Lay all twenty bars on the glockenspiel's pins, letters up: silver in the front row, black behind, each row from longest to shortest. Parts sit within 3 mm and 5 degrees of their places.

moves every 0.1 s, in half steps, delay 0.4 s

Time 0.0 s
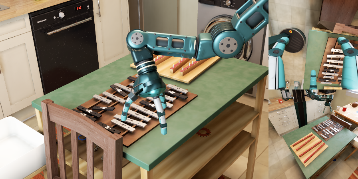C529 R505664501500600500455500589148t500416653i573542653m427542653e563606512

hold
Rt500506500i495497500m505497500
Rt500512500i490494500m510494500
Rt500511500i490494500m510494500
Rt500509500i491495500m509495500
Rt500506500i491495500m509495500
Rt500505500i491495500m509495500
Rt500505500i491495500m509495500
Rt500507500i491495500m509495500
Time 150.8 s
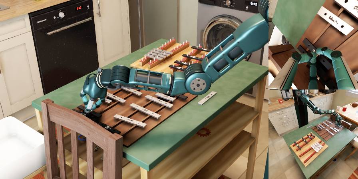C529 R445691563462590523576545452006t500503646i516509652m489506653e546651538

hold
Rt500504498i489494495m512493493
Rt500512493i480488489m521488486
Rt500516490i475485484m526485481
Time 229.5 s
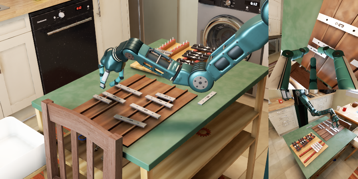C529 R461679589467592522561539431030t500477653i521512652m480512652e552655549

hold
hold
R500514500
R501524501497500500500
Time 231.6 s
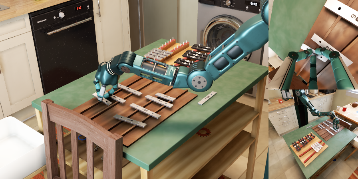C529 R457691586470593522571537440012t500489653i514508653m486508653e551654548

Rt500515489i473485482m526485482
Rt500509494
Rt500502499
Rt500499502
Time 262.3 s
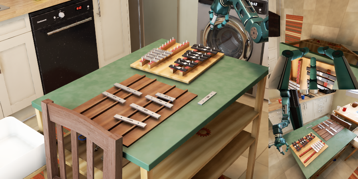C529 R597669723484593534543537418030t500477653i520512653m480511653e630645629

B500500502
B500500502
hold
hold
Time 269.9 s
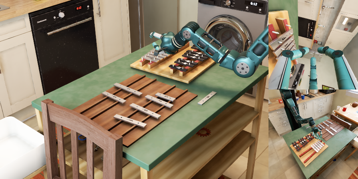C529 R516663665442511580511403521030t500477653i520512653m480511653e604665592

R465496455558452439500
R471512455555452436500
R479526454555454433500
R485532454553454432500
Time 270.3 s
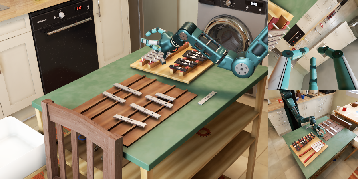C529 R507659656421509560474406480030t500477653i520512653m480511653e602664590

R489536455550454429500
R491534457550454429500
R488528457549454431500
R486518455550454432500
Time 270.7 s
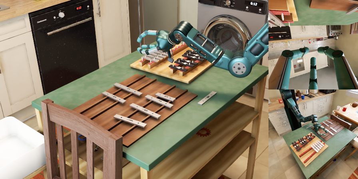C529 R500663644412533535452450428030t500477653i520512653m480511653e598663589

R482510451550452432500
R473500443552450434500
R463492434549448437500
R452492425544448443500
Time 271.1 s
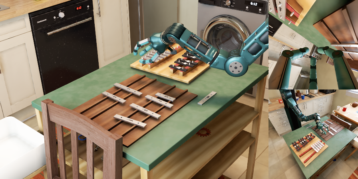C529 R498670635429565525470504405030t500477653i520512653m480511653e593660586

R445494418536448451500
R449502425524456462500
R459512438513468474500
R471522458505478483500
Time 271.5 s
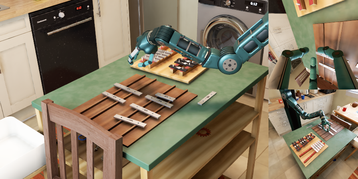C529 R492671622455584531519543412030t500477653i520512653m480511653e584654580

R486524474501486487500
R495516488498492493500
hold
hold
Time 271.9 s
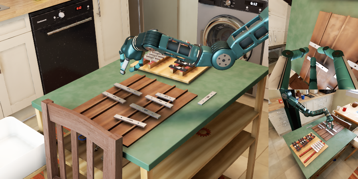C529 R482672607469588534554546430030t500477653i520512653m480511653e575646573

hold
hold
R500510500e500508500
R500524500e500522500
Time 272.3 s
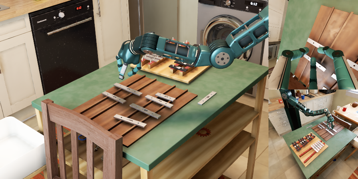C529 R481675604471590533560544433030t500477653i520512653m480511653e573644572

R500530500e499532499
R500524500e499526499
Re499512499
hold
hold
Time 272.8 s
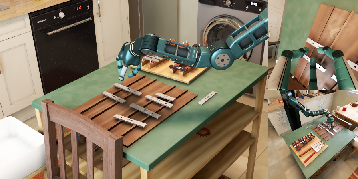C529 R481678604471590532560544433030t500477653i520512653m480511653e573646572

hold
R501502501
R507508504500494500500
R513512506500486500500
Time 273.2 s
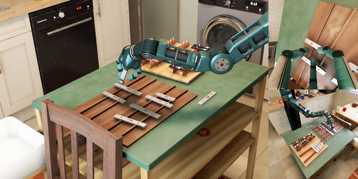C529 R481681604471590532560544433030t500477653i520512653m480511653e573649572

R513522506500484500500
R506526505500488500500
R501518501500492500500
R499508499
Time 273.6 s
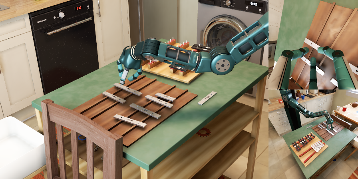C529 R482682605470590531562544435030t500477653i520512653m480511653e574651573

hold
hold
hold
hold
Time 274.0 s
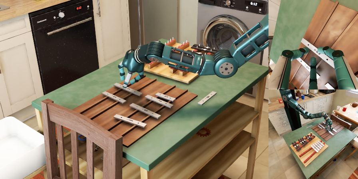C529 R483686605467590529567543440030t500477653i520512653m480511653e578655574

R501510501501502501500
R501522501
R501526501
R500520500
hold
R501504499
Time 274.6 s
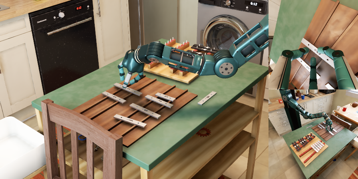C529 R483686605467590529566544440030t500477653i520512653m480511653e578655574

hold
hold
Rt500503500i497498500m503498500
Rt500505500i495497500m505497500
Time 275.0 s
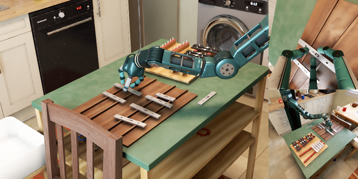C529 R483691605467590530566544440030t500477653i520512653m480511653e579656574

Rt500505500
Rt500505500i495497500m505497500
Rt500505500i495497500m505497500
Rt500505500i499499500m501500500
Rt500505500i500500499m500500499
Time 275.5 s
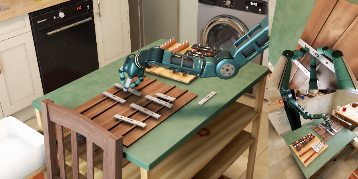C529 R483691605467590530566544440027t500478653i519511653m481511653e579656574

Rt500505500i500500499
Rt500505500
Rt500505500
Rt500506500
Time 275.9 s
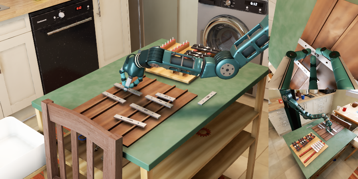C529 R483691605467590530566544440015t500485653i515508654m486508654e579656574

Rt500503498i495497498m505497498
Rt500509494i486492493m513492493
Rt500514490i478487486m522487487
Rt500516489i474485482m526485482
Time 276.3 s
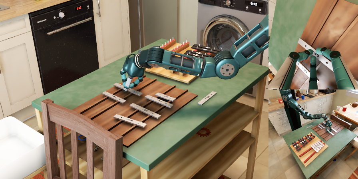C529 R483691605467590530566544440012t500491653i515509653m485509652e579656574

Rt500511493
Rt500504498m526485482
Rt500500501
hold
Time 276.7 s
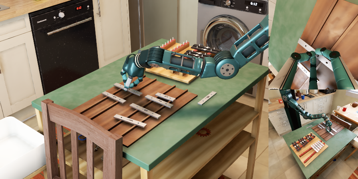C529 R483691605467590530566544440005t500501647i514508652m486508652e579656574

hold
hold
hold
R500484503502502504500
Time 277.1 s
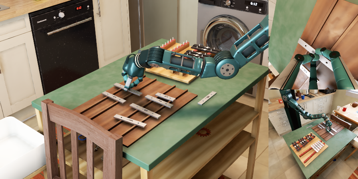C529 R483691605467590530566544440012t500511642i514508652m486508652e579656574

R500464506503504508500
R504440514506508514500
R510426528511510518500
R524424551515514525500
R538432575519518530500
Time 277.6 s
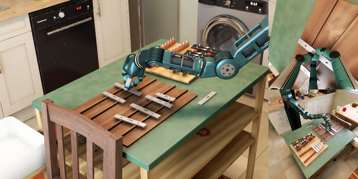C529 R483690606466589530565545439012t500511642i514508652m486508652e579656574

R551454592523518531500i474485482
R561472603527514530500
R564480606531508528500
R562482607534502528500
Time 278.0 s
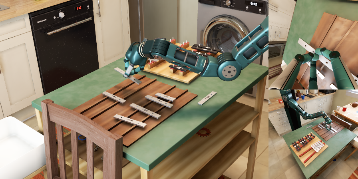C529 R485675612457581539554558439012t500511642i514508652m486508652e582659575

R561484609537494525500
R561486606536486519500i474485482
R553492591527482511500
R545496576520480505500
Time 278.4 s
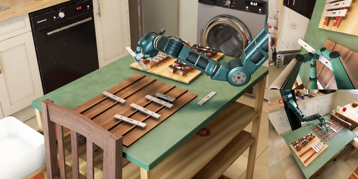C529 R497667634446561558532579447011t500510642i513508652m486508652e595668580

R539498570516480501500
R539502570511478494500
R538500572508476491500
R538498569502480486500
